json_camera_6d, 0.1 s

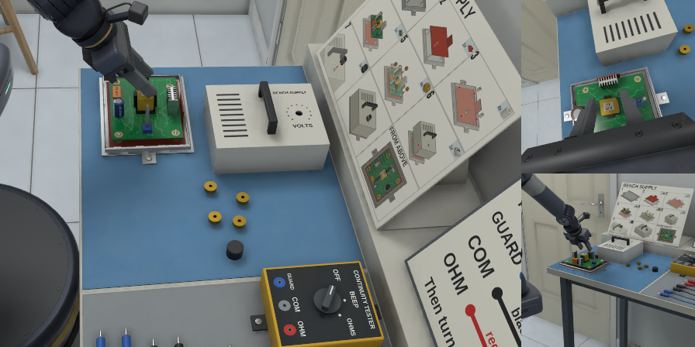R -192 -158 1178, 47 47 75, 23 75 -62, 39. Base. Camera 886, 13 -65 -74
{"arm": {"position": [-0.192, -0.158, 1.178], "rotation": [0.853, -0.463, -0.241, 0.233, 0.750, -0.619], "gripper": 0.039}, "base": [0.000, 0.000, 0.000]}

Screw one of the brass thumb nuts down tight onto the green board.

{"arm": {"position": [-0.174, -0.149, 1.163], "rotation": [0.777, -0.629, -0.023, 0.531, 0.674, -0.513], "gripper": 0.039}, "base": [0.000, 0.000, 0.000]}
